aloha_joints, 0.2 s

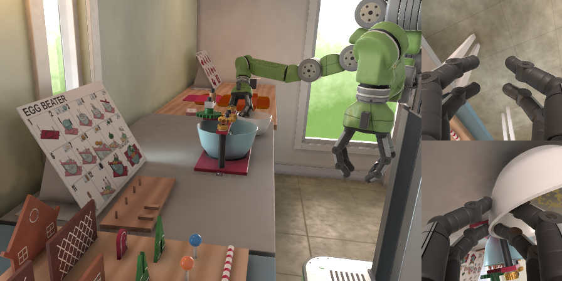R joints 21 14 43 39 164 136 -48, 556 -232 893, 0 59 -81, -96 24 17, 3, tips 19 -5 145, 18 13 145, -18 10 146, -18 -8 146. L joints 66 -23 90 50 112 157 22, 242 555 984, 0 0 -100, -91 41 0, 29, tips 19 22 147, 18 -22 147, -18 -22 147, -18 22 146. Torso joints 739. Base. Camera 450 1303 1269, 14 -94 -31, -99 -16 3
[1.146, -0.407, 1.564, 0.865, 1.963, 2.733, 0.392, 0.23, 0.019, 0.022, 0.147, 0.018, -0.022, 0.147, -0.018, -0.022, 0.147, -0.018, 0.022, 0.146, 0.370, 0.240, 0.757, 0.678, 2.864, 2.378, -0.835, 0.02, 0.019, -0.005, 0.145, 0.018, 0.013, 0.145, -0.018, 0.010, 0.146, -0.018, -0.008, 0.146, 0.739, 0.000, 0.000, 0.000]

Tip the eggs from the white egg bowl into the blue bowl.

[1.145, -0.407, 1.564, 0.865, 1.962, 2.734, 0.392, 0.23, 0.019, 0.022, 0.147, 0.018, -0.021, 0.147, -0.018, -0.021, 0.146, -0.018, 0.022, 0.146, 0.370, 0.238, 0.759, 0.681, 2.862, 2.377, -0.834, 0.04, 0.019, -0.007, 0.145, 0.018, 0.014, 0.145, -0.018, 0.012, 0.146, -0.018, -0.010, 0.146, 0.739, 0.000, 0.000, 0.000]
